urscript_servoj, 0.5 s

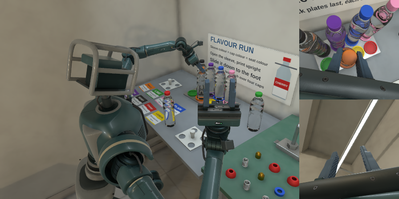R joints 64 73 -49 130 -85 -72 10, 331 -297 504, 0 1 100, 91 -42 0, 50. L joints 127 57 -117 83 -76 63 7, 599 355 217, 55 -14 -82, -27 -96 -1, 30. Torso joints 245. Base. Camera 71 -734 788, 14 84 -53, 96 -24 -13
servoj([1.1207, 1.2805, -0.8529, 2.2675, -1.4863, -1.2609, 0.1790]) # right
rq_move(139) # right
servoj([2.2150, 0.9938, -2.0414, 1.4399, -1.3330, 1.0979, 0.1284]) # left
rq_move(185) # left
set_torso([0.245])
set_base([0.000, 0.000, 0.0000])

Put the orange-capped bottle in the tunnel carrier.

servoj([2.2228, 0.9902, -2.0358, 1.4346, -1.3301, 1.1182, 0.1261]) # left
rq_move(148) # left
set_base([0.000, 0.000, -0.0001])
